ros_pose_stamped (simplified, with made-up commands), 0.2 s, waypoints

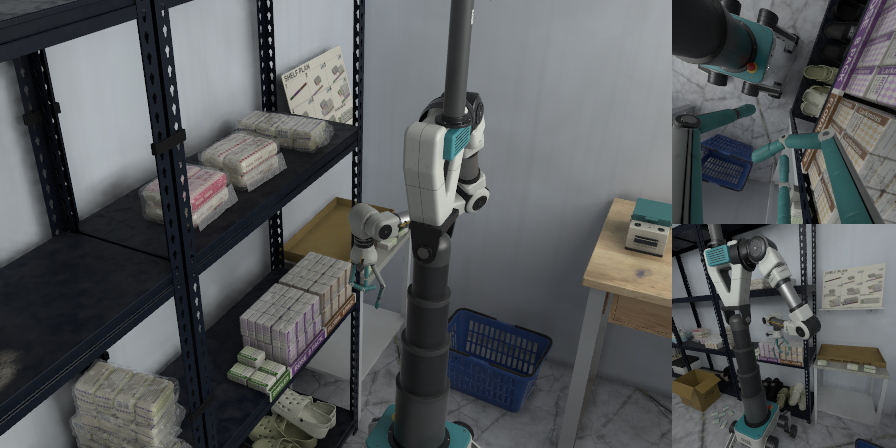R 253 -104 785, -1 0 -100, 98 -21 -1, 81, tips 0 -52 200, -31 -18 157, -46 27 200. Base. Camera -552 1608 2117, 41 -77 -49, -89 -46 0
pose: {position: {x: 0.2528, y: -0.1043, z: 0.7853}, orientation: {x: -0.777, y: -0.630, z: 0.002, w: 0.002}}
gripper: {position: 0.0813}
thumb: {thumb_x: 0.0000, thumb_y: -0.0519, thumb_z: 0.1997}
index: {index_x: -0.0310, index_y: -0.0175, index_z: 0.1571}
middle: {middle_x: -0.0463, middle_y: 0.0273, middle_z: 0.1996}
base: {forward: 0.0000, left: 0.0000, turn_left: 0.000}

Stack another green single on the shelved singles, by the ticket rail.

pose: {position: {x: 0.2527, y: -0.1042, z: 0.7854}, orientation: {x: -0.777, y: -0.630, z: 0.002, w: 0.001}}
thumb: {thumb_x: 0.0000, thumb_y: -0.0522, thumb_z: 0.1997}
index: {index_x: -0.0310, index_y: -0.0175, index_z: 0.1570}
middle: {middle_x: -0.0463, middle_y: 0.0272, middle_z: 0.1996}
base: {forward: -0.0007, left: -0.0568, turn_left: 0.000}
